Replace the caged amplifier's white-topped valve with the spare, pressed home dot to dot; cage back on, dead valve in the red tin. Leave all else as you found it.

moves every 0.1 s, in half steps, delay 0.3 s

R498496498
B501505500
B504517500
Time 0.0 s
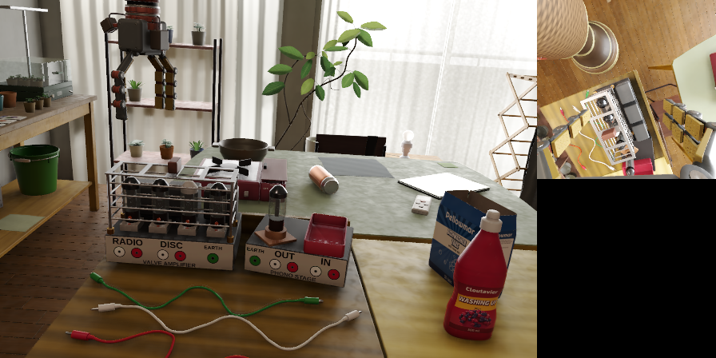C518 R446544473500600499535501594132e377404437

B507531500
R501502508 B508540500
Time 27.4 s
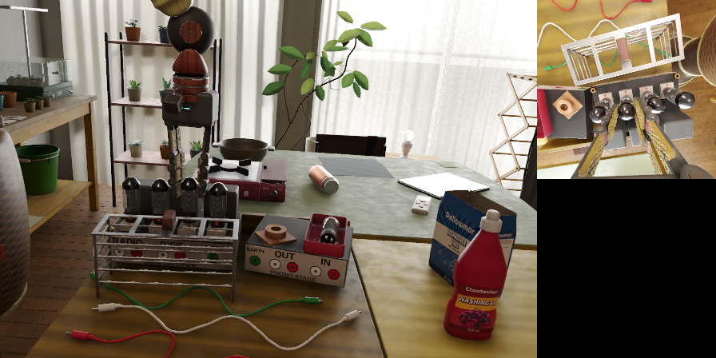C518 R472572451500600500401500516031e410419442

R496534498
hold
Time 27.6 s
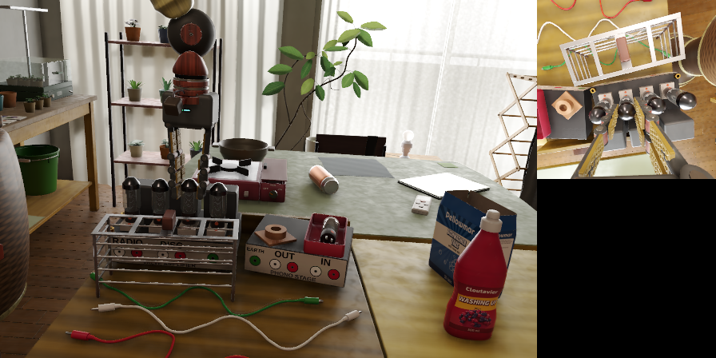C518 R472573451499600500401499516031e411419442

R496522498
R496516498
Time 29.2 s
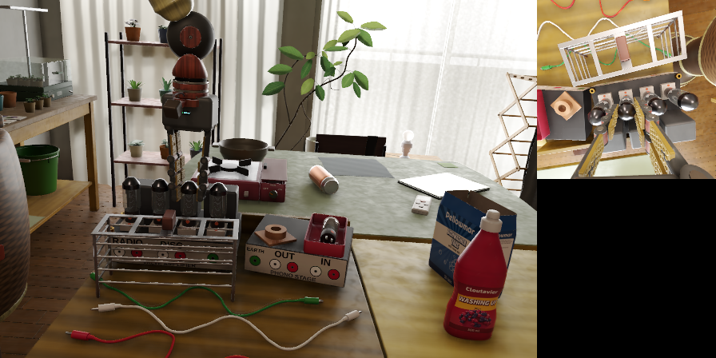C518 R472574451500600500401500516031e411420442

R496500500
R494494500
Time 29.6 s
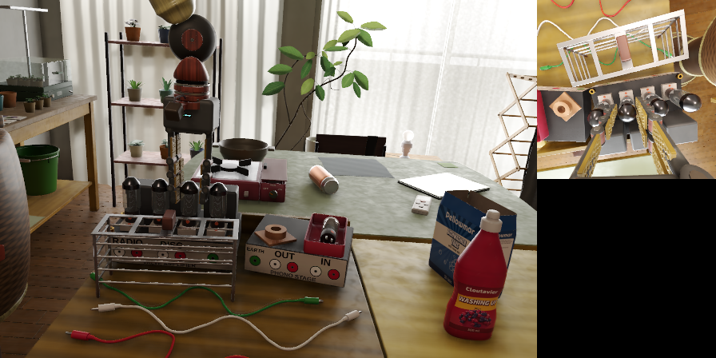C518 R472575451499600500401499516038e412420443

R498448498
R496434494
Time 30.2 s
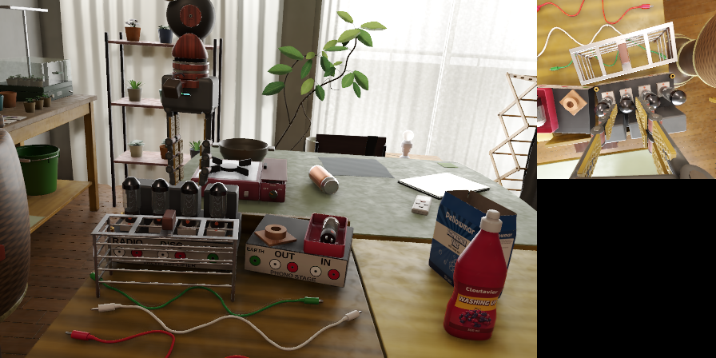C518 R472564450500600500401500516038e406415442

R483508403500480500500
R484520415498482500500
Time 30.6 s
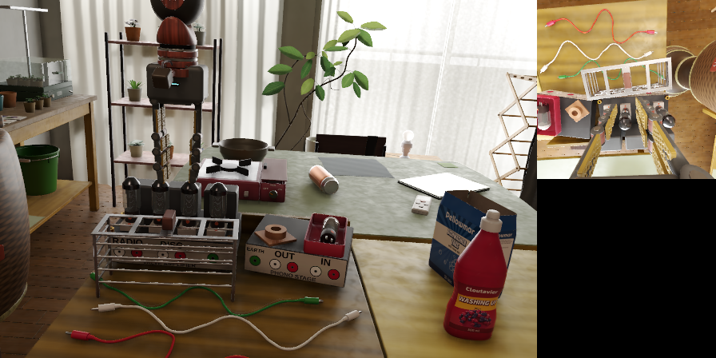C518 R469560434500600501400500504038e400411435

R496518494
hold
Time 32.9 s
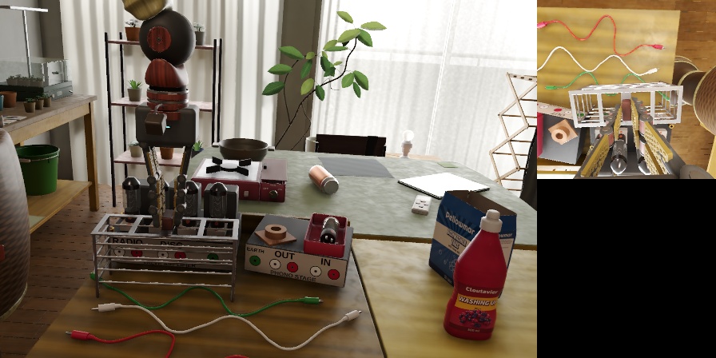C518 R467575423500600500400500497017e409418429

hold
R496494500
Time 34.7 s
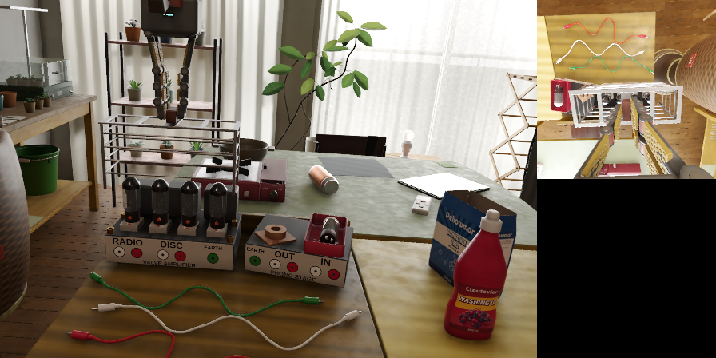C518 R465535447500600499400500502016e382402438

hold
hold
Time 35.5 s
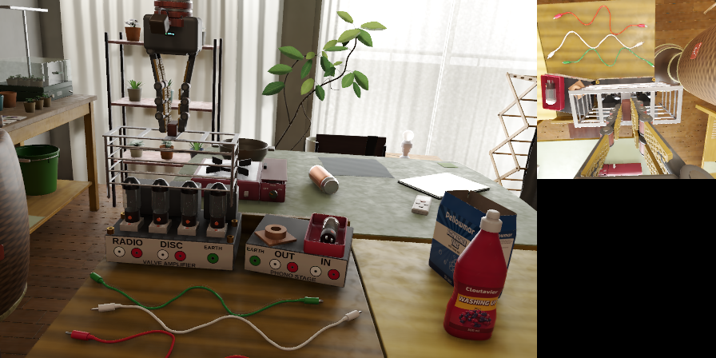C518 R464543451500600500400500504016e386404439

R496526498
R496518498
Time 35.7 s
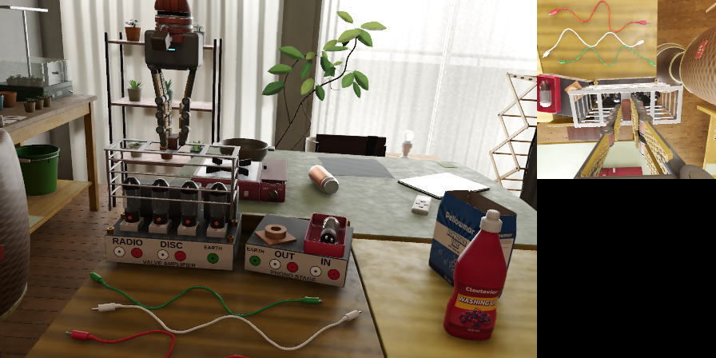C518 R464550451499600500400499504016e391407440

R498512500
R498510500
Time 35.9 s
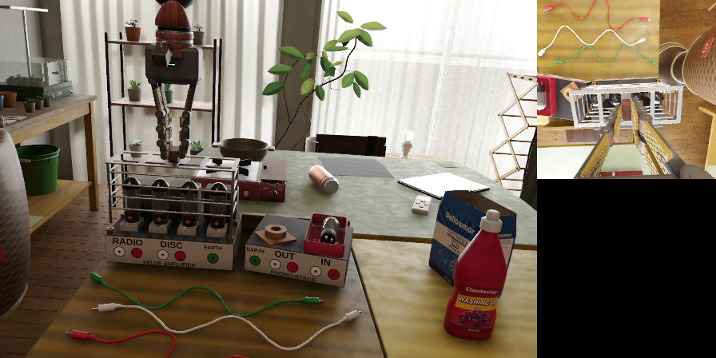C518 R464555451500600500400500503016e394408440

hold
hold
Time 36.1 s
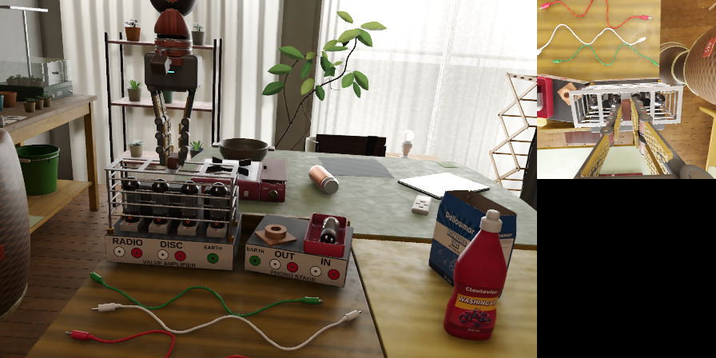C518 R464557451500600500400500503016e395409440

hold
R496500498500500500523
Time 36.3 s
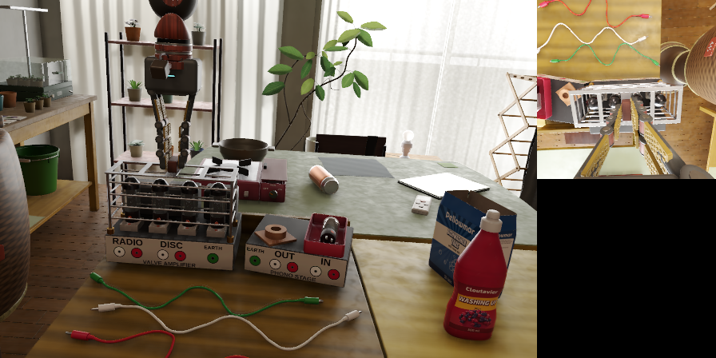C518 R464559451500600500400500503016e396410441

hold
hold
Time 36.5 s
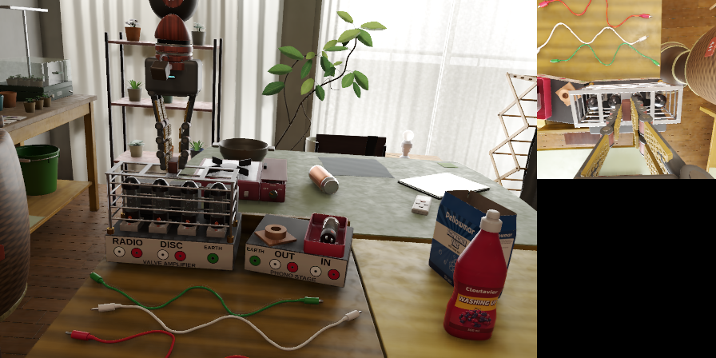C518 R464559451500600500400500503016e397410441

hold
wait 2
R498496500
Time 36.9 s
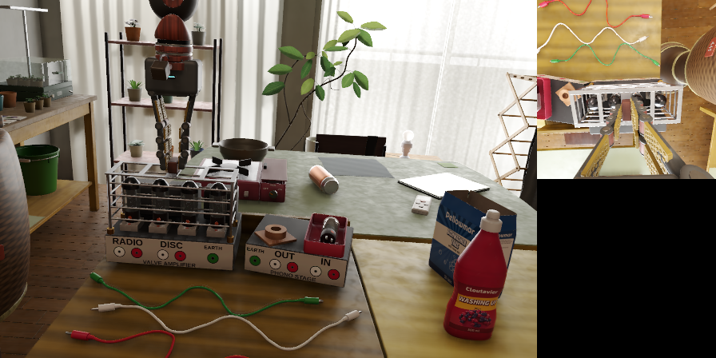C518 R464559451500600500400500503016e397410441

hold
hold
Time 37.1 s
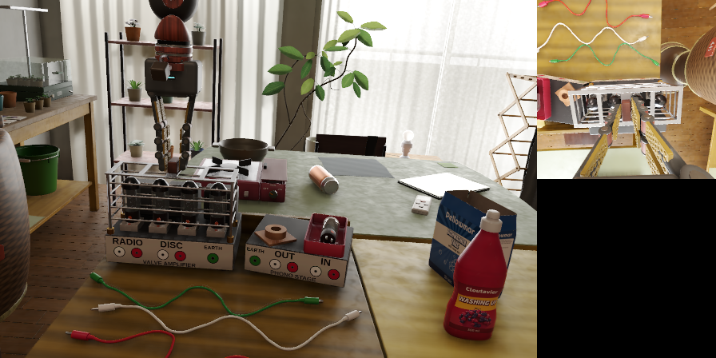C518 R464559451500600500400500503024e397410441

hold
R498488498
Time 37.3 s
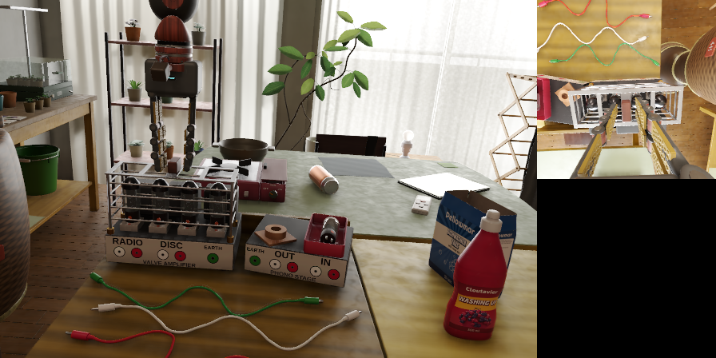C518 R464559451500600500400500503040e397410441

R498474498
R496448496
R497418492
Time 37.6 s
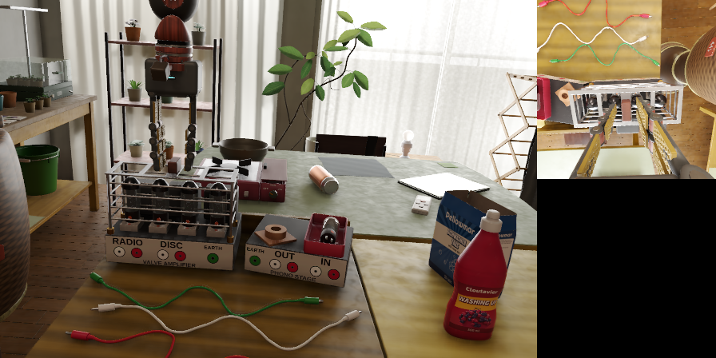C518 R464559451500600500400500503040e397410441

R497398484
R496394474
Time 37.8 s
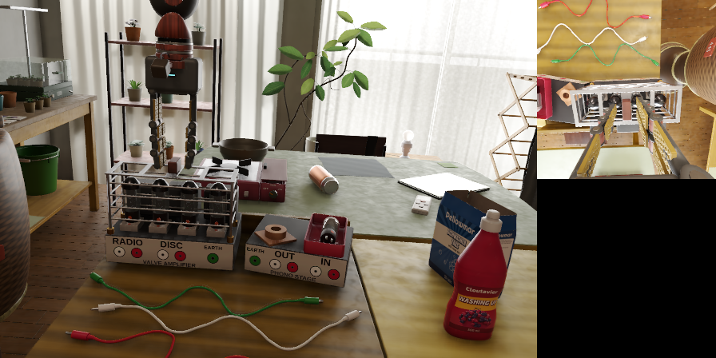C518 R464557451500600500400500503039e396410441

R496412472
R500436478
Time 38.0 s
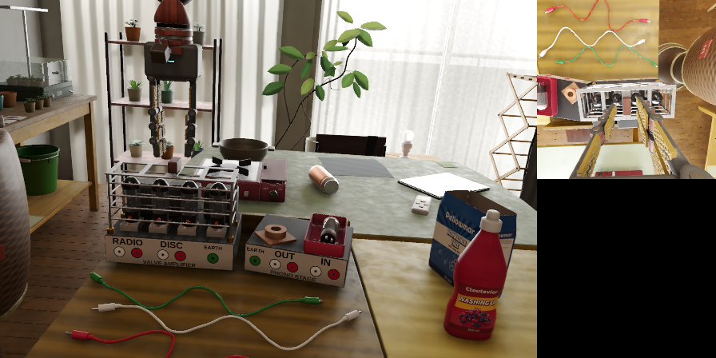C518 R464550450500600500400500503039e390407440

R499464486
R498484494
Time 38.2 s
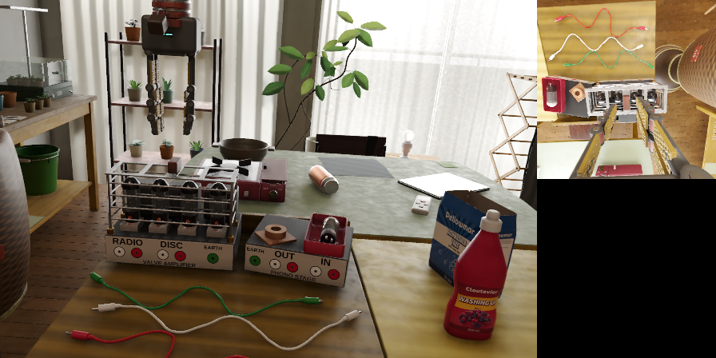C518 R464539448500600500400500504039e383403438

hold
hold
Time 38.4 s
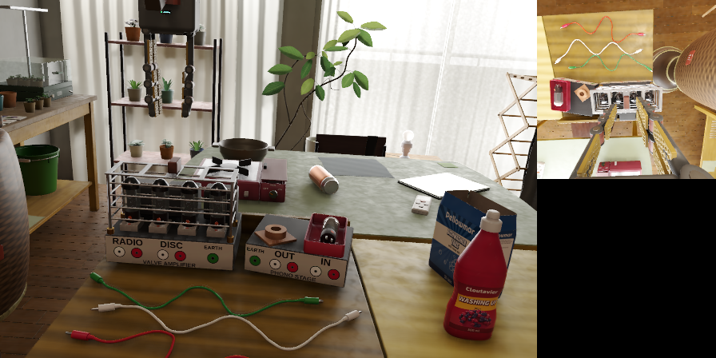C518 R464532445500600500400500504039e380401437

hold
hold
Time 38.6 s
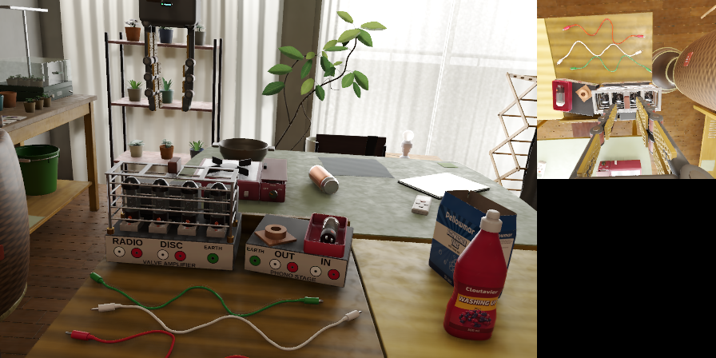C518 R464530444500600500400500504039e379401437

hold
hold
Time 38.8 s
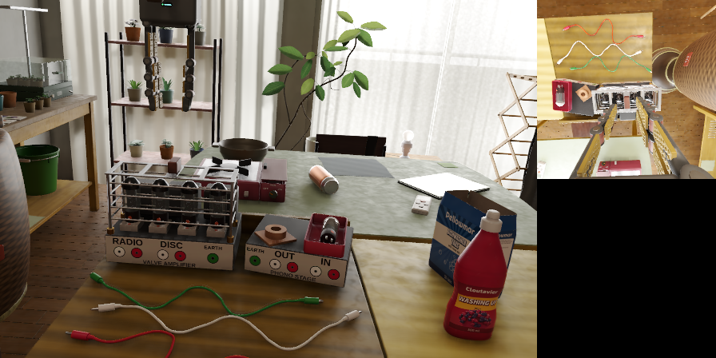C518 R464531445500600500400500504039e379401437

hold
hold
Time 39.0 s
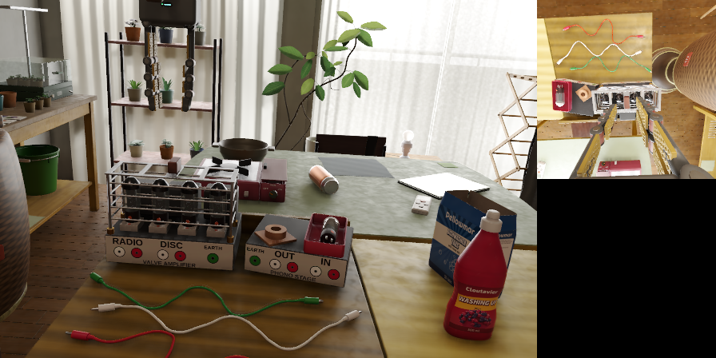C518 R464530445500600500400500504039e379401437

hold
hold
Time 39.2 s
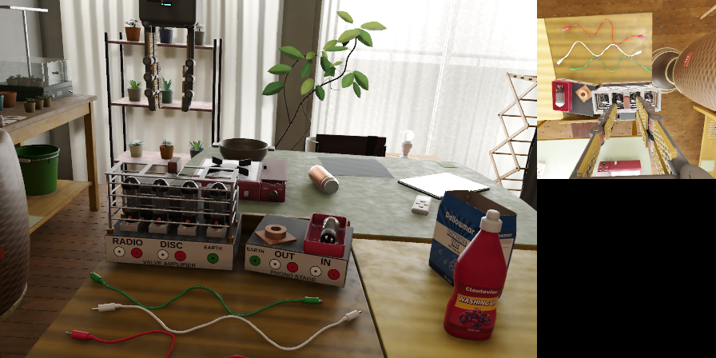C518 R464530444500600500400500504039e379401437

hold
hold
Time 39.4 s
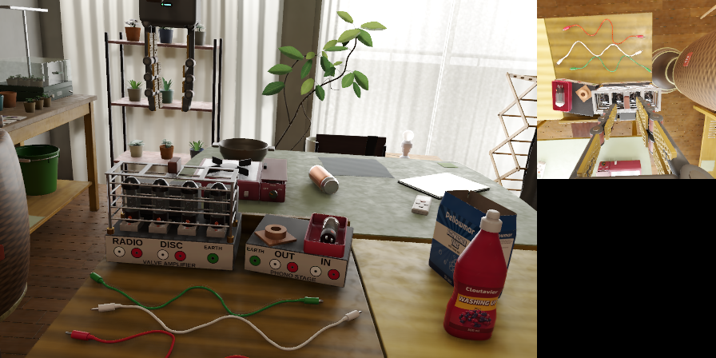C518 R464531445500600500400500504039e379401437

done
